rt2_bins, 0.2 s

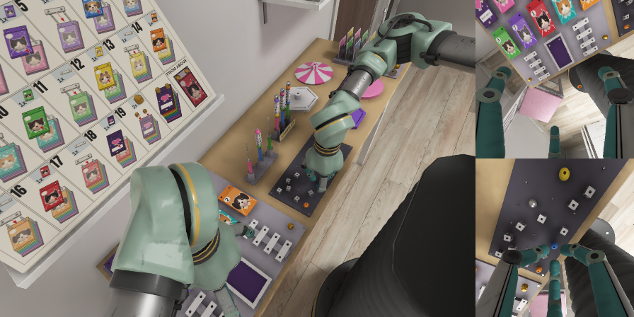R 406 -108 44, 0 0 -100, -100 0 0, 22, tips 0 -19 147, 16 9 146, -17 9 147. L 420 270 257, 0 0 -100, 0 -100 0, 142, tips 0 82 147, 71 -41 147, -71 -41 147. Camera 282 303 699, 45 -42 -79, -79 -59 -14

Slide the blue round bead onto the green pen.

0 128 128 120 128 128 125 217 128 128 128 128 128 128 128 128 128 128 128 128 128 128 128 0 128 128 128 128 128 128 128 128 128
